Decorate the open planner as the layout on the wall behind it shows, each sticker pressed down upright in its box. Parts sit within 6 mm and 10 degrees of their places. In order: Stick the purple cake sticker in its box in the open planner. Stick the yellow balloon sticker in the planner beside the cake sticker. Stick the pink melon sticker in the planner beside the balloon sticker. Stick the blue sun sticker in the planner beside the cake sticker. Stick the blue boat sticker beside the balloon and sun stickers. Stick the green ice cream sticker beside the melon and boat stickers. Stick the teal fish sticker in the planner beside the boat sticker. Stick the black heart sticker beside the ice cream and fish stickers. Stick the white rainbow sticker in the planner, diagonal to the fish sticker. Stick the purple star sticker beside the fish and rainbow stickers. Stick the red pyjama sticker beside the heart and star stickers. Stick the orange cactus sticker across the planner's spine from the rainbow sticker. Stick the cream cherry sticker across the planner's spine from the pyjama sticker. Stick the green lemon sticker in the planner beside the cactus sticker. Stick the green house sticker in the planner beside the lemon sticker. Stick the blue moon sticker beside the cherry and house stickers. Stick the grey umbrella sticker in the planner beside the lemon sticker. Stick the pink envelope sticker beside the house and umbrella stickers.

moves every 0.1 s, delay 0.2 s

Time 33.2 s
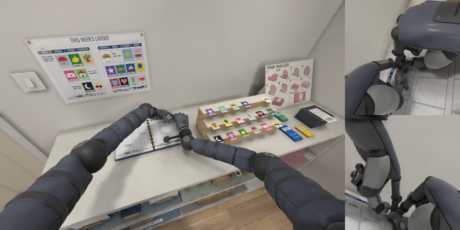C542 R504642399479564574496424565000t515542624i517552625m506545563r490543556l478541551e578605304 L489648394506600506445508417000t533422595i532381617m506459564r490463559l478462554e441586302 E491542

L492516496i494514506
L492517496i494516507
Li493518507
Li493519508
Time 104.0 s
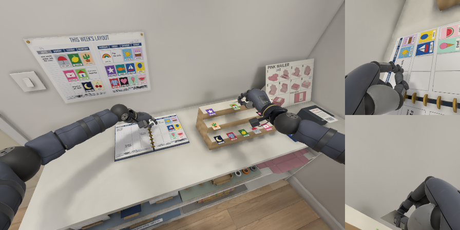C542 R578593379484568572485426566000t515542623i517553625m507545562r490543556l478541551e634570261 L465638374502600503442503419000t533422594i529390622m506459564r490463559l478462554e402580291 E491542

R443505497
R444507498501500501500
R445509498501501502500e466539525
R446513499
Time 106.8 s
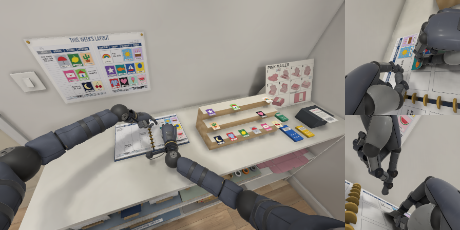C542 R488643378484564575495424564000t515542623i517553625m507545562r490543556l478541551e564627280 L465639374502600503442503419000t533422594i529390622m506459564r490463559l478462554e402580291 E491542

R500500501 L513504502
L518507502e512501507
R501500501 L519510501
L516511501
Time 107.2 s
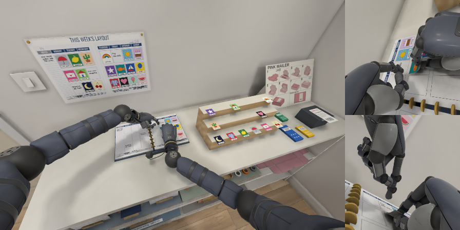C542 R488643378484564575495424564000t515542623i517553625m507545562r490543556l478541551e564626281 L469640375502600503442503419000t533422594i529390622m506459564r490463559l478462554e404580292 E491542

L511512499
R500499500 L504513498
L498515496
L493516495i500499499
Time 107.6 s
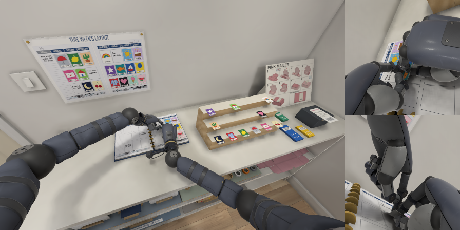C542 R488643378484564575495424564000t515542623i517553625m507545562r490543556l478541551e564626281 L475644375502600503442503419000t533422594i529390622m506459564r490463559l478462554e409582294 E491542

L489519494500500500500
L490517495
L494514497i498509504
Li497513506
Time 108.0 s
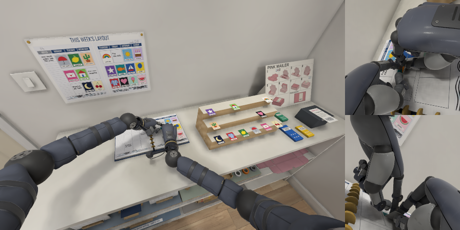C542 R489643379484564575495424564000t515541624i517552625m507545562r490543556l478541551e564626281 L473648374505600506442507419000t533422594i532380616m506459564r490463559l478462554e407585292 E491542

Li496515507
R500501501 Li495516507
Li495517507
Li495518508
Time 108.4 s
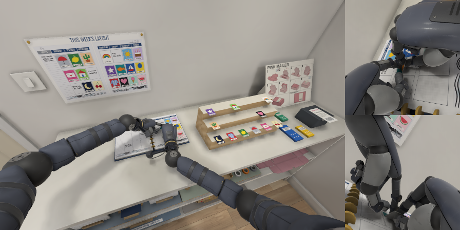C542 R488643379484564575495424564000t515542624i517552625m507545562r490543556l478541551e564626281 L472649374506600507442509419000t533422594i532380616m506459564r490463559l478462554e406586291 E491542

Li495520508
Rt502508497i501493497 Li495521508
Rt501503499i501497499 L495512498
Rt500499500i500501500 Li495521507
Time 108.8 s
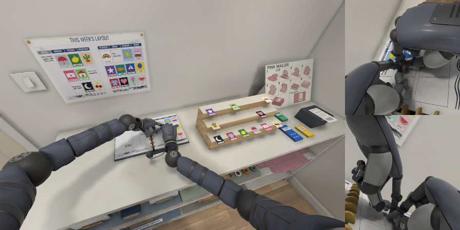C542 R488643379484564575495424564000t516542624i517552625m507545562r490543556l478541551e564626281 L473648374506600507441509419000t533422594i531382618m506459564r490463559l478462554e406586291 E491542

Rt500498500i500502500 Li495522508
Rt499497500i499503500 Li495523508
Rt499496500i499504500 Li495524508
Rt499491500i499508500m500499504r500498504l500500502 Li495524507
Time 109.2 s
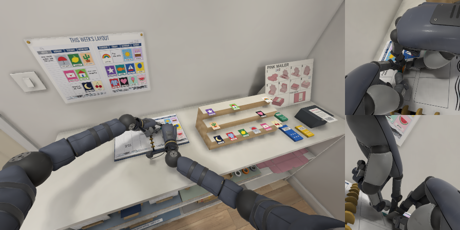C542 R488643379484564575495424564000t516540624i517554625m507545562r490543556l478541551e564626281 L473648374506600507441509419000t533422594i530383618m506459564r490463559l478462554e406586291 E491542

Rt499489500i499508500l500499503 Li495525507
Rt499489501i499506501m500499508r500498507l501498506 Li495526507
Rt498489501m499500505
Rt498489501l500500503 Li495526507
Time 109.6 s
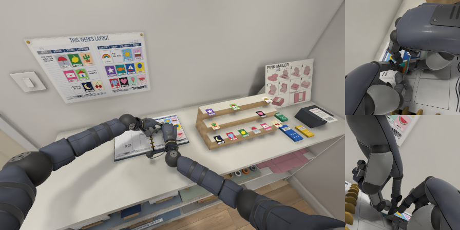C542 R488642379484564575495423564004t516534623i516562625m507544566r490541559l478541554e564626281 L473648374506600507441510420000t533422594i530385619m506459564r490463559l478462554e406586291 E491542

Rm500500502r500500502l500500502e497503495 Li495527507
Rt498489502m500500502r500500502l500500502e494506489 Li494528507
Rt498489502m500500502r500500502e491508486 Li494529507
R499503498m500500502 Li494530506
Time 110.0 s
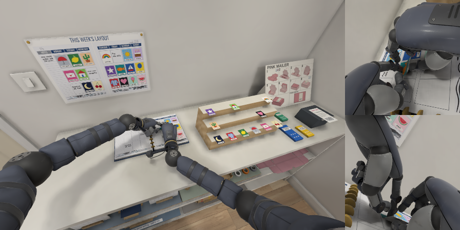C542 R488642380484564575496423564007t516532623i515564626m506544571r490541564l478540558e563627281 L473648374507600507441510420000t533422594i529386620m506459564r490463559l478462554e406586291 E491542

R499501498t498489503m500500502e497504493
R500500497t498489503m500500502 Li495531506
R500500495t498490502
R501500494t498491501 Li496530506
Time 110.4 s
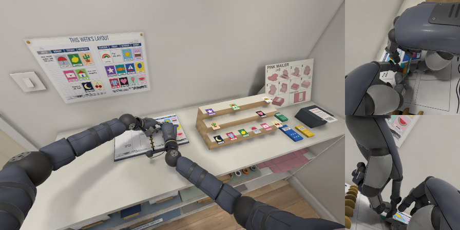C542 R488641379484564575496423564010t515529624i515564626m506544573r490541566l478539559e561629277 L473647374507599508441510420000t533422594i528388620m506459564r490463559l478462554e406586291 E491542

R502500492
R502500490t499495501
R502498489 Li496530505
R506493489t500498500 L496511498
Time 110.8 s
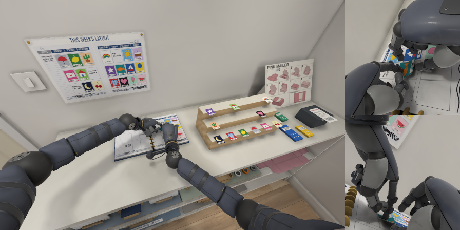C542 R489640376484564575496423564014t514524625i515564626m506544574r490541566l478539559e562630275 L473647374507599508442510419000t533422594i528390621m506459564r490463559l478462554e406585292 E491542

R513487489499499499500t500503499e515502489 L502502501
R523480488499498499500t501507499 L506494502
R534475488499498499500 L505490499i497524503
R541473489499498499500t501504500 L504492494i499509501
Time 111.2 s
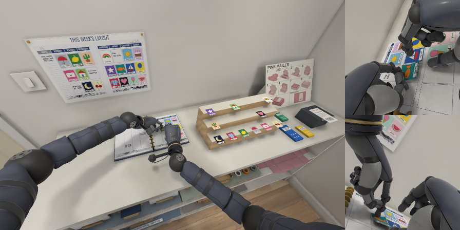C542 R494635370483565574494424565015t514524625i515564626m506544574r490541566l478539559e567631271 L475645375506600506442508419000t533422594i526403625m506459564r490463559l478462554e407585292 E491542

R545473491499499499500e547484497 L504497491i502490499
R546475492499499499500e549480497 L501506490i504478497
R547478494499499499500e550476496 L496515492i504478496
R549480496498499499500 L495516495i502485496
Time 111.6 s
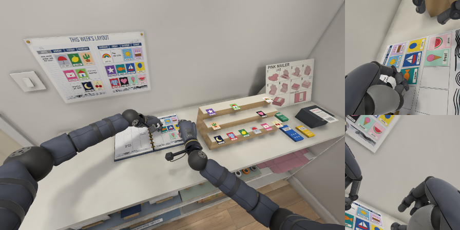C542 R512624365483566573492425566010t515529625i515564626m506544574r490541566l478539559e585627268 L476643372503600504442505419000t533422595i526410626m506459564r490463559l478462554e407583293 E491542

R549482498498498499500 L496512497i501492497
R550485499 L500505500
R552487501499499499500 L506495502
R552488502499499499500e542455486 L509490499
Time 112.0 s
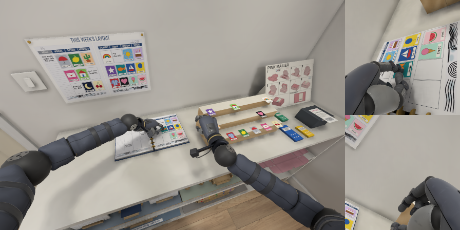C542 R533615364482568571489427567010t515529625i515564626m506544574r490541566l478539559e606615266 L475647371504600505442506419000t533422594i529389621m506459564r490463559l478462554e406585292 E491542

R552488502499499499500 L507492492
R552489502499499499500 L501502488i500501500
R551491502499499499500 L496512491
R551493504499499499500 L495514495
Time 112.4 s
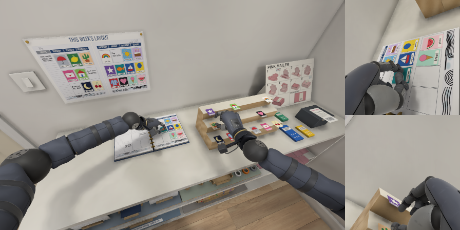C542 R555610364481569570487428568010t515529625i515564626m506544574r490541566l478539559e624596258 L477644368502600503442504419000t533422594i529389621m506459564r490463559l478462554e406583292 E491542

R552495506499499499500 L496509499i500501501
R553497507499499499500 L500503500i499502501
R553499508499499499500 L504495502
R553501510499499499500 L504488502i499504502e502490506
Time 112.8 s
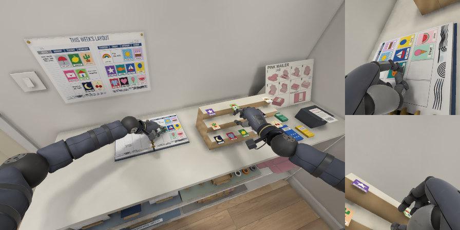C542 R578607366481570568484429569010t515529625i515564626m506544574r490541566l478539559e633580251 L476647367504600505442506419000t533422594i530387620m506459564r490463559l478462554e404586290 E491542

R553502510499499499500 L501484499499499501500i500503502
R552504510499499499500 L494483493i500501501
R551506511499499498500 L486484486500498500500
R548509512499499498500e497508510 L483489485500497500500i500499499
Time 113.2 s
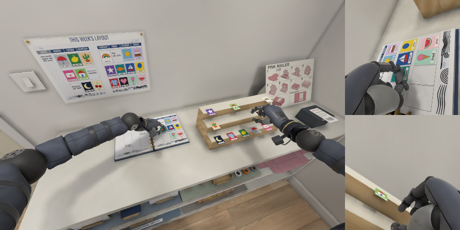C542 R600608369480572567482431570010t515529625i515564626m506544574r490541566l478539559e634577245 L477642366502600503442504418000t533422594i528391622m506459564r490463559l478462554e404583291 E491542

R544512514499498499500 L485496486
R535513513499498499500 L490500490
R522511511499499499500
R510508507 L499500499
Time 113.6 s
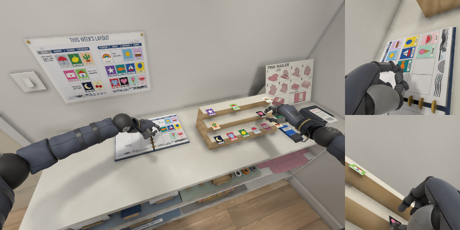C542 R621612375480573565479432570010t515529625i515564626m506544574r490541566l478539559e633580249 L471638360502600503445504417000t533422594i529390621m506459564r490463559l478462554e397581287 E491542

hold
hold
hold
hold
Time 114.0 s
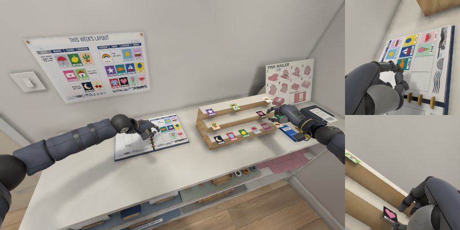C542 R625615377480574564478433570010t515529625i515564626m506544574r490541566l478539559e632582253 L470638360502600503445504417000t533422594i529390621m506459564r490463559l478462554e395581285 E491542

R499509505501500500500
R497516510502500500500
R495515513503500501500
R495509513503501501500t500506499i500495500
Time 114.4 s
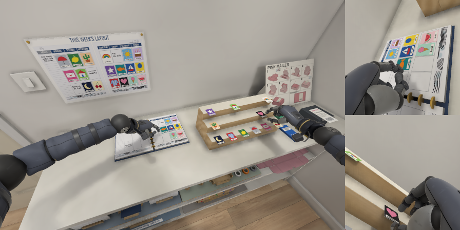C542 R624617379480573565478432570010t515529625i515564626m506544574r490541566l478539559e631583254 L470638360502600503445504417000t533422594i529390621m506459564r490463559l478462554e395581286 E491542

R497505509t500507499i500494500
R499502504i501494500
R500500500t500504500i501494500
R500500498t500503500i500497500
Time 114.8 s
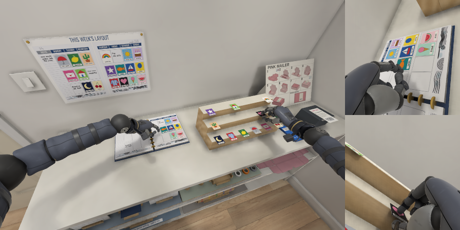C542 R623621383480571567479430568002t515534624i516559626m506544574r490541566l478539559e627590258 L470638360502600503445504417000t533422594i529390621m506459564r490463559l478462554e395581285 E491542

R501500498t500504500i500499499
R501499498t500504500
R501499497t500504500
R500498497t500504500
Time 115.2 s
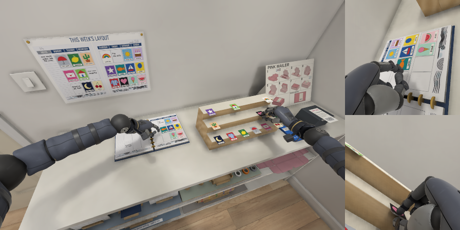C542 R623621383480571567479430568000t515538624i516558626m506544574r490541566l478539559e628590258 L470638360502600503445504417000t533422594i529390621m506459564r490463559l478462554e395581286 E491542

R500497499t500502499i500497499
R500496500t500505498i501492498m500500498r500500498l501500499
Rt501510496i502488496m500500497r500500497l501500497
Rm500500497
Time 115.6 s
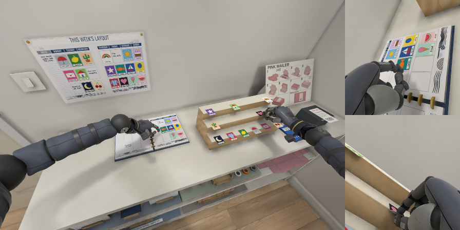C542 R623620382480571567479430568000t515542624i516556625m506544574r490541566l478539559e628590257 L470638360502600503445504417000t533422594i529390621m506459564r490463559l478462554e395581286 E491542

Rm500500497r500500497l501500497
Rm500500497r500500497
Rm500500497l500500498
R500496499m500500497r500500497l500500498
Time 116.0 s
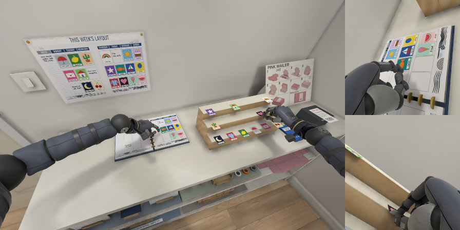C542 R623620382480571567479430568000t515543624i516554625m506544570r490540562l479539556e628589257 L470638360502600503445504417000t533422594i529390621m506459564r490463559l478462554e395581286 E491542

R500490499m500500497l500500498
R501482498m500500497r500501497l500501498
R499477496m500500497l500501498
R492478494500500501500
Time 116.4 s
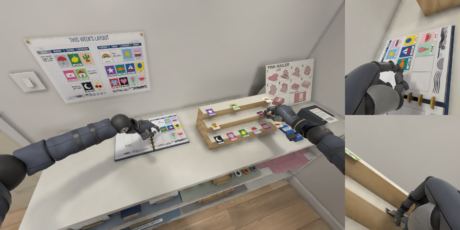C542 R623617382480571567479430568000t515543623i516554625m506544567r490540559l479540553e629588257 L470638360502600503445504417000t533422594i529390621m506459564r490463559l478462554e395581286 E491542

R482483491m500501498r499501499l500501499
R468487487501501501500
R456489484501501502500
R450491483501501502500m500500499r500501499
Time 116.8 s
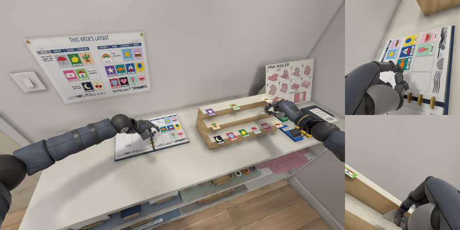C542 R618608379479571568480429568000t515543623i516554625m506545564r490542557l478541551e632581253 L470638360502600503445504417000t533422594i529390621m506459564r490463559l478462554e395581286 E491542

R448493485501501501500
R447496486500501501500
R447498487500501501500
R446500488501501502500e499502509
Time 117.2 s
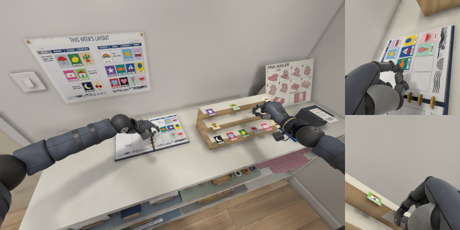C542 R596605372479569569483428567000t515543623i516554625m507545563r490542556l478541551e634579247 L470638360502600503445504417000t533422594i529390621m506459564r490463559l478462554e395581286 E491542

R446500489e497506514
R446501491501501501500
R446504491500501501500
R447506492500501501500
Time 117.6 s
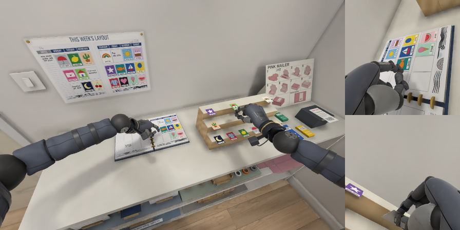C542 R573604367479568570485427567000t515543623i516554625m507545563r490542556l478541551e633579251 L470638360502600503445504417000t533422594i529390621m506459564r490463559l478462554e395581286 E491542

R447508493500501501500
R446510495500501502500
R446511496e464545519
R446513496501500501500e460542517
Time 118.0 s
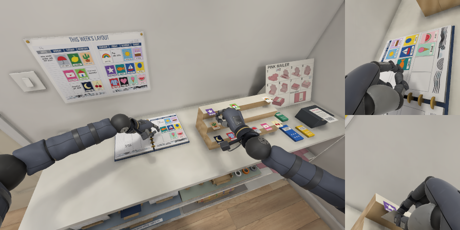C542 R550607364480568570488427567000t515543623i516554625m507545563r490542556l478541551e626593259 L470638360502600503445504417000t533422594i529390621m506459564r490463559l478462554e395581286 E491542

R447514497501501501500e455540514
R448517499e451538511
R449519501501501501500e450534508
R450522502501501502500e450529505
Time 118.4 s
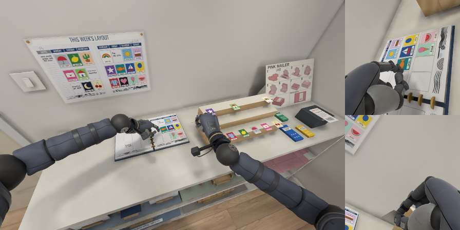C542 R527613362479567571490426567000t515543623i516554625m507545563r490542556l478541551e608612267 L470638360502600503445504417000t533422594i529390621m506459564r490463559l478462554e395581286 E491542

R451524503501501502500e451525502
R454528504500501502500e452521500
R458531505500501502500e456516498
R467531504501501502500e465511496
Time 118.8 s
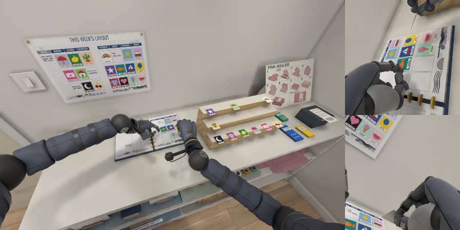C542 R505623364479566572493425566000t515543623i516554625m507545563r490542556l478541551e586625269 L470638360502600503445504417000t533422594i529390621m506459564r490463559l478462554e395581286 E491542

R478529503501501501500
R490523501
R498516500
R501512498
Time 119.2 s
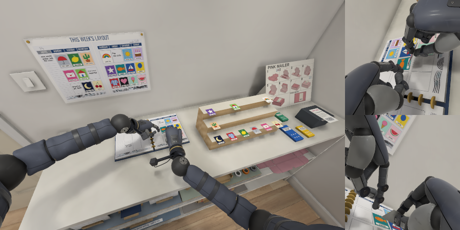C542 R493636365479565573495425565000t515543623i516554625m507545563r490542556l478541551e571631268 L470638360502600503445504417000t533422594i529390621m506459564r490463559l478462554e395581286 E491542

R502511497
R501509497
R501507497
hold
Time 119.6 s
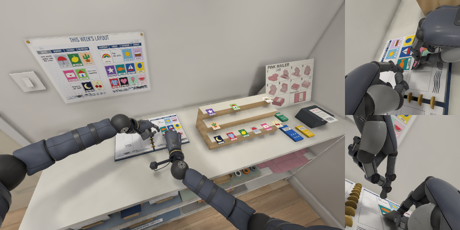C542 R493641364479565573495425565000t515543623i516554625m507545563r490542556l478541551e569632266 L470638360502600503445504417000t533422594i529390621m506459564r490463559l478462554e395581286 E491542

hold
hold
L506502501500499500500
R500500500 L513504501
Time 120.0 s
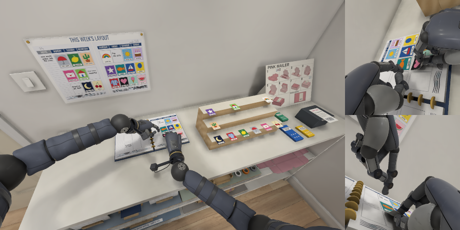C542 R493643364479565573495425565000t515543623i516554625m507545563r490542556l478541551e569632265 L470638360502600503445504417000t533422594i529390621m506459564r490463559l478462554e395581286 E491542

L519507501500499500500
L519510501
L516512500
R500500500 L511512500
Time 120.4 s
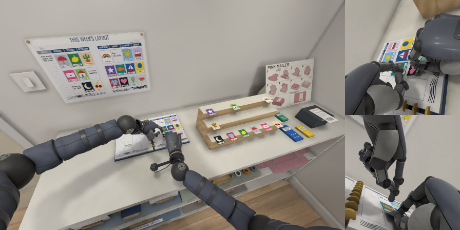C542 R493643364479565573495425565000t515543623i516554625m507545563r490542556l478541551e569632265 L476640360502600503446504416000t533422594i529390621m506459564r490463559l478462554e399582287 E491542

L504513498500500500500
L498515496
L492517494
L489519493i500502501e494504494
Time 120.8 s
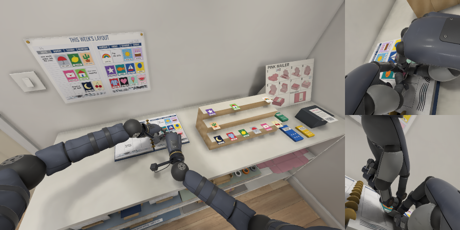C542 R493643364479565573495425566000t515543623i516554625m507545563r490542556l478541551e569632265 L479646360502600503446504416000t533422594i529389621m506459564r490463559l478462554e403586289 E491542

L491517495i499504502
Li498507503
Li497509505
Li497511506
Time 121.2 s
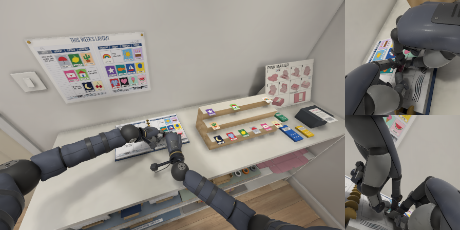C542 R493643364479565573495425565000t515543624i516554625m507545563r490542556l478541551e569632265 L477649359505600506446508417000t533422594i532380616m506459564r490463559l478462554e400588287 E491542

Rt501507498i501494498 L496511499i496513506
Rt500502499i500498499 Li496514506
Rt500499500i500501500 Li495516507
Rt500498500i500502500 Li495516507
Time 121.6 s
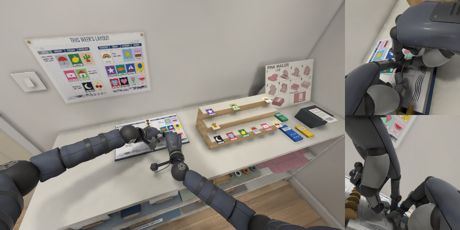C542 R493643364479565573495424565000t515543624i516554625m507545563r490542556l478541551e569632265 L477649359506600507445509417000t533422594i532380616m506459564r490463559l478462554e400588286 E491542

Rt500497500i500504500 Li494518507
Rt500496500i499505500 Li494518507
Rt500489500i499507500m500498503r500500503l500499502 Li494519507
Rt499488500i499506501m500499504r500499504l500498505 Li495520507
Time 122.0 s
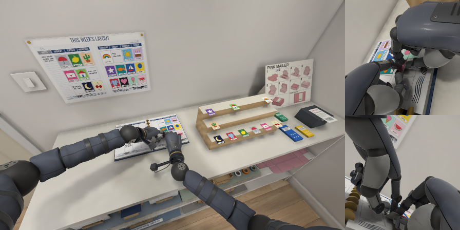C542 R493642364479565573495424565000t516539624i516557625m507545563r490542556l478541551e569632265 L477648359506600507445509417000t533422594i531382617m506459564r490463559l478462554e399588286 E491542

Rt499489500m500499508r500498507l500499504 Li495521507
Rt498490500r500499504 Li495522507
Rt498490501i499501500m500500503r500500503l501500502 Li495523508
R500501499t498490501i500501500m500500502r500500502
